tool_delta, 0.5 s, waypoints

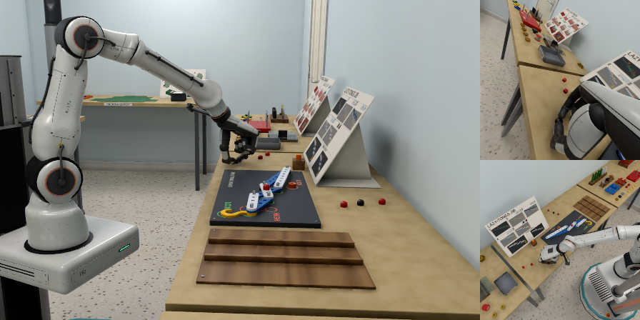R -5 374 1489, 4 100 4, 73 -6 68, 2, tips 24 49 154, 26 82 156, 9 62 92, -14 58 82, -30 59 75. Base. Camera 372, 0 24 97, 100 -1 0

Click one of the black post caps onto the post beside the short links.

R443470447500499507498t501507498i501493497m500502497r499502497l500501498 B500500500
